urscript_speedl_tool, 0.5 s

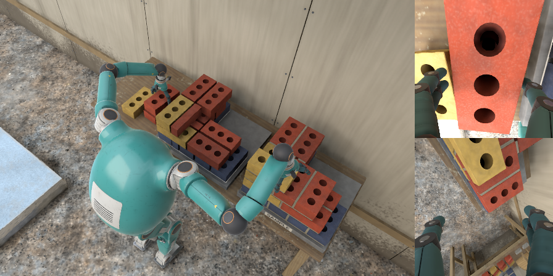R 393 1237 707, 36 93 5, 83 -35 44, 126, tips 0 -75 146, 12 74 147, -12 74 147. L -229 1582 1479, -5 100 4, 75 7 -66, 120, tips 0 69 145, 12 -68 147, -12 -68 147. Base. Camera 1704, 3 80 59, 100 -4 0

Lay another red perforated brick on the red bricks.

speedl(in_tool([0.000, 0.000, 0.000, 0.00, 0.00, 0.00]), a=5) # right
rq_move(0) # right
set_thumb([0.000, 0.000, 0.000]) # right
set_index([0.000, 0.000, 0.000]) # right
set_middle([0.000, 0.000, 0.000]) # right
speedl(in_tool([-0.001, 0.003, 0.034, 0.00, 0.00, 0.00]), a=5) # left
rq_move(22) # left
set_thumb([0.000, -0.010, 0.000]) # left
set_index([0.000, 0.008, -0.001]) # left
set_middle([0.000, 0.008, 0.000]) # left
set_base([0.000, 0.000, 0.000])
